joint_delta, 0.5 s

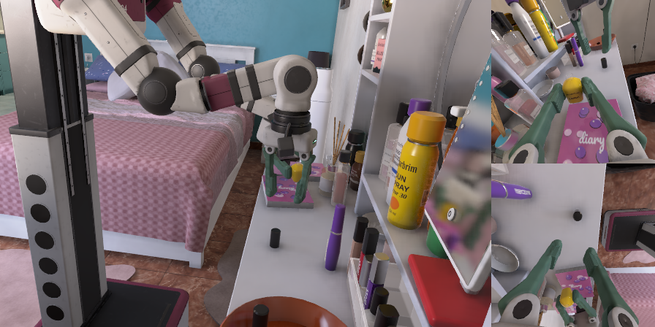R joints 34 5 76 9 -107 -62, 506 -234 93, 2 3 -100, -95 32 -1, 39. L joints 34 -7 43 87 -54 72, 527 -86 82, 36 -92 -14, -93 -35 -11, 28. Torso joints 799. Camera 503 -870 375, -11 93 -35, 99 14 6

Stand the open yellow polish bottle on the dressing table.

R571381494444472984507 L500500500500500500472
